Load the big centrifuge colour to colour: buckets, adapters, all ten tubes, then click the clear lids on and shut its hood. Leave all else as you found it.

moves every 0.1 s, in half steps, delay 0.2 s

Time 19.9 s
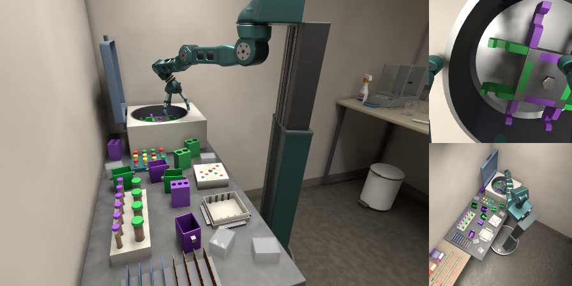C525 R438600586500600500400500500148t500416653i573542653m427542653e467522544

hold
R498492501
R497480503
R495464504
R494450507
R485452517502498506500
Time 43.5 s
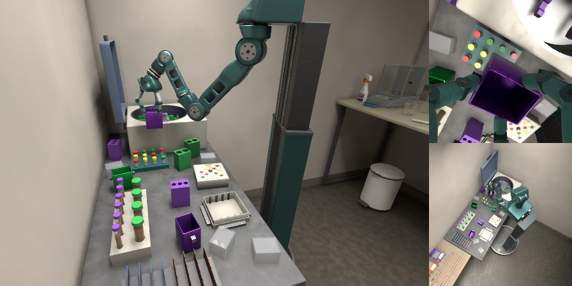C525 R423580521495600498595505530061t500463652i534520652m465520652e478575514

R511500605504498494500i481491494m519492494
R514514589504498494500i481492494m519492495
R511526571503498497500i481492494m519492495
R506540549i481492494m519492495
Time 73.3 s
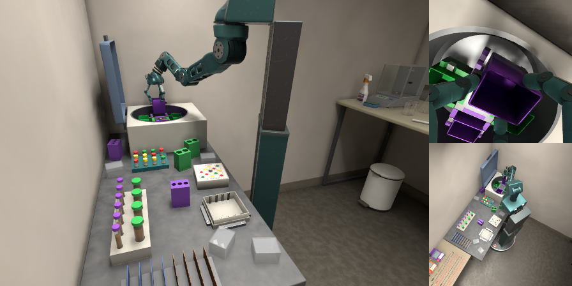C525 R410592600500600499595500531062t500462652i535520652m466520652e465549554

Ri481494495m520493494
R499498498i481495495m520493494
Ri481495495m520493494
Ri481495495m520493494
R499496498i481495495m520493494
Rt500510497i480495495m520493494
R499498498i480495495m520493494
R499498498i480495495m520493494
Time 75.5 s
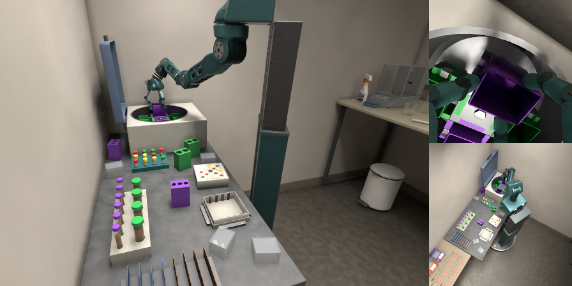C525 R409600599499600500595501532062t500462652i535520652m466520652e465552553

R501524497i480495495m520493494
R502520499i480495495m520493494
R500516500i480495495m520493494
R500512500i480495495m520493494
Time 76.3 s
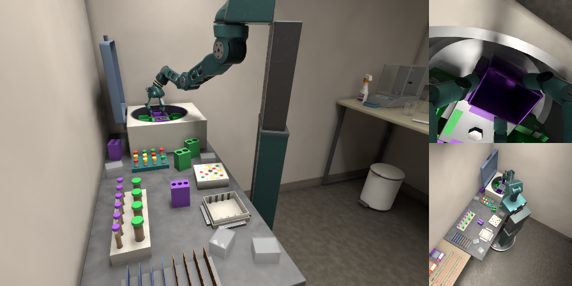C525 R409611599499600500595501532062t500462652i535520652m466520652e466554552

Ri480496495m520494494
Ri480496495m521493494
R502500499t500504499i490498498m511497498
Rt500499500i499500500m500500501
Ri501500500m499500500
Rt500499500i501501500m499501500
R500500500t500498500i501501500m499501499
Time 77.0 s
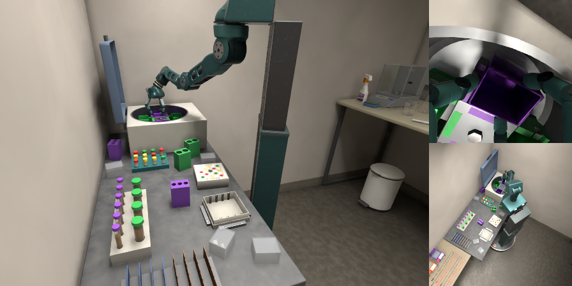C525 R409611599499600500595501532063t500461652i535520652m465520653e466554552

Rt500497500i502501500m498501500
Rt500494500i505503500m496503500
Ri504502500
Rt500496500i504502500m498501500
Ri504502500
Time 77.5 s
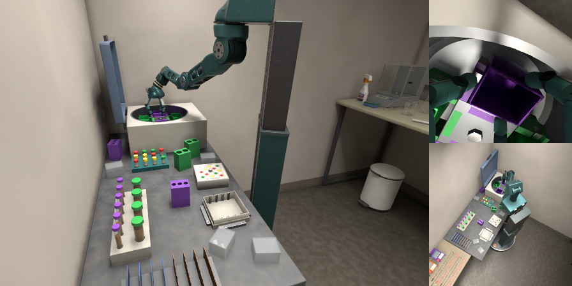C525 R409611599499600500595501532070t500457652i538522652m462522652e466554552

R501492502i504502500
R501480502
R500464500i504502500
R500448496503500501500i504502500
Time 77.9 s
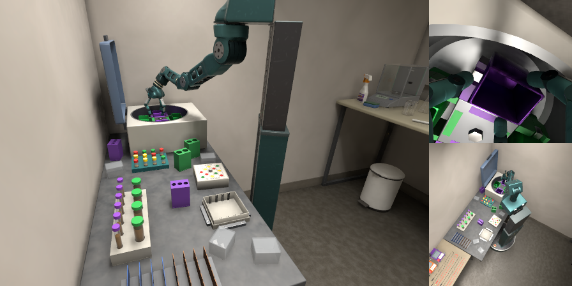C525 R409611599499600500595501532076t500454652i540523652m460523652e466554552

R500442485t500502500i497498500m503498500
R502448467504498500500t500507500i489494499m509495499
R502460445507496502500t500501500i499499500m501500500
R503470421510494505500i501500500
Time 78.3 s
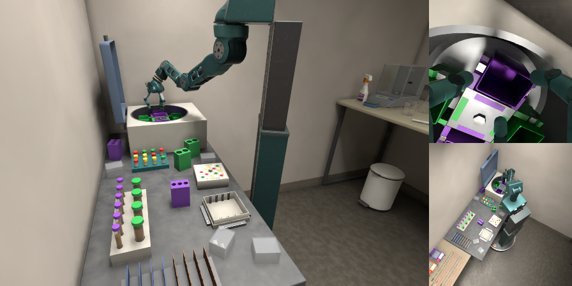C525 R409601598499600501595501532077t500454652i542525652m460523652e466556551

R505478399515492505500
R508484379517490506500m498501500
R509490365519490505500
R507494360519490505500
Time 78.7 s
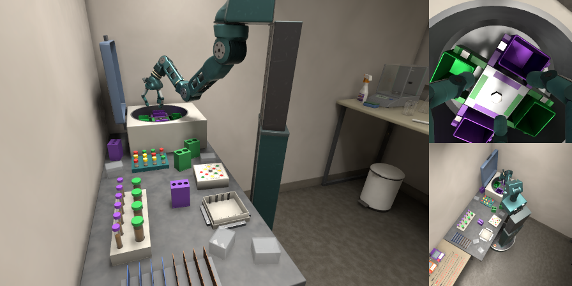C525 R410594580495599511593501536073t500455652i539523652m462522652e468572537

R505496360519490505500
R503498361519490505500
R501500362521492505500
R500502363521492505500
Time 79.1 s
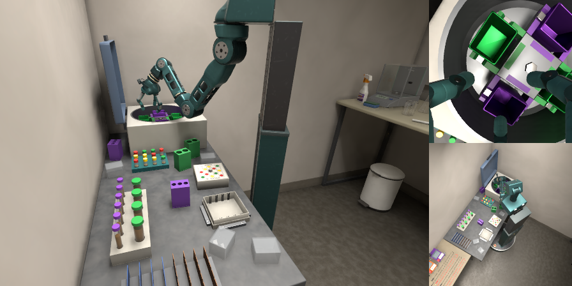C525 R412592556489597523591500542073t500455652i539523652m461522652e471583522

R492506372519492503500
R483512386518492502500
R470518402517494500500
R458524415516494498500
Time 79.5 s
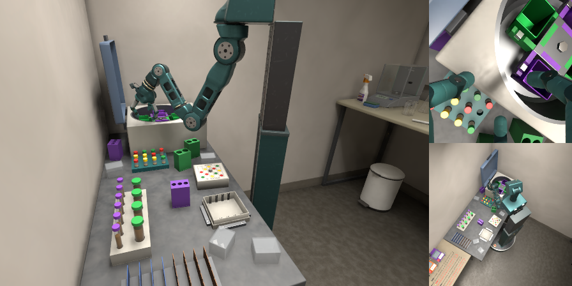C525 R411593525484591538588496548073t500455652i539523652m461522652e477591500

R444538423516494498500
R433554428518494502500
R425568435517494506500
R426580448519492510500
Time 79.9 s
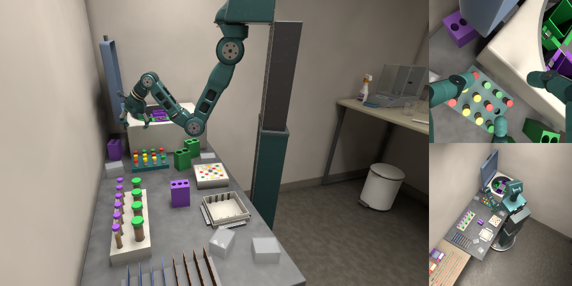C525 R404598510483587547586489550073t500455652i539523652m461522652e476591492

R430584470519490514500
R439584494515490516500
R447574519510490515500
R452562541505492513500
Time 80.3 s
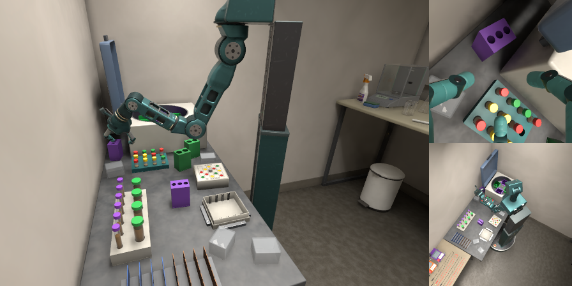C525 R389613499476578558584487552073t500455652i539523652m461522652e477591486

R455548550502494510500
R462536550
R471528541
R479518534
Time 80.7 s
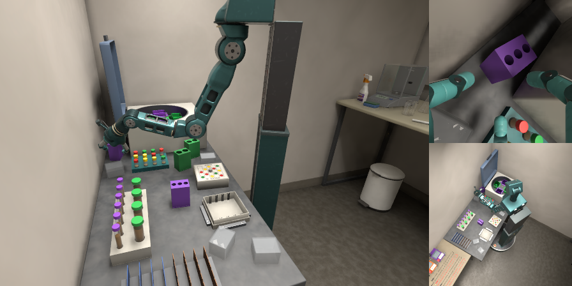C525 R378625505467572561582491556073t500455652i539523652m461522652e476591488

R487510522
hold
hold
hold
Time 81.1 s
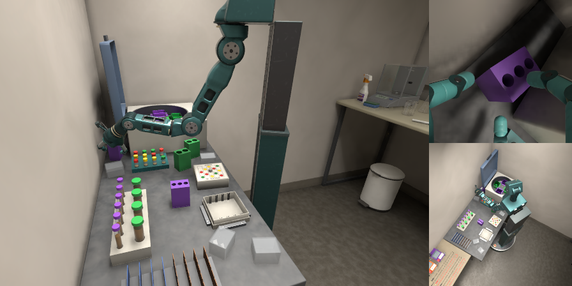C525 R373630512466572560582491557073t500455652i539523652m461522652e473590490

hold
hold
R501500502
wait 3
R498502505503500501500
R496502512
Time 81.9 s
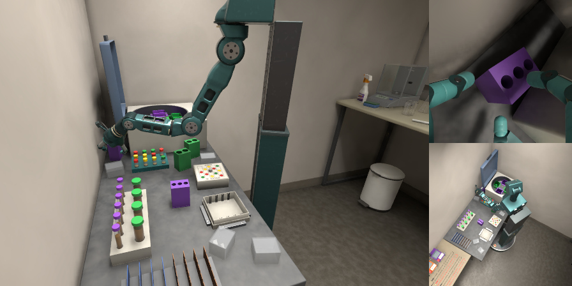C525 R373630512466572560582492557073t500455652i539523652m461522652e473590490

R494502517
R493500520
R494502522
R494502522
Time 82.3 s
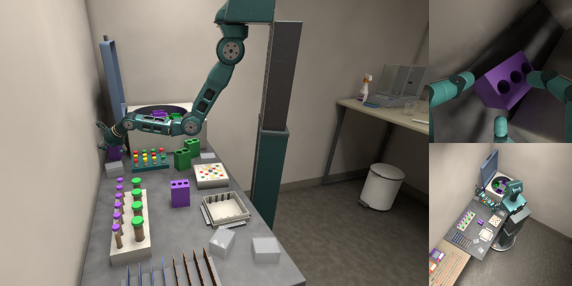C525 R372630515466571561582491557073t500455652i539523652m461522652e473589491

R495504521
R495506521
R495510519
R495510519
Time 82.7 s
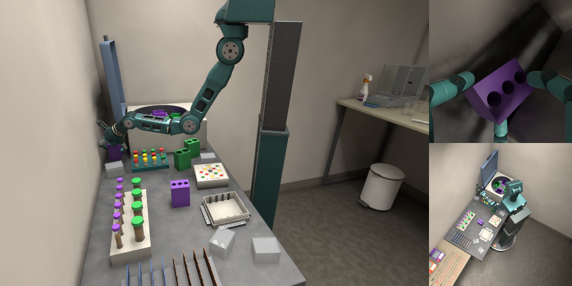C525 R371631519466571561582491557073t500455652i539523652m461522652e471589493

R496514517
R499516513
R498516507
R501514504
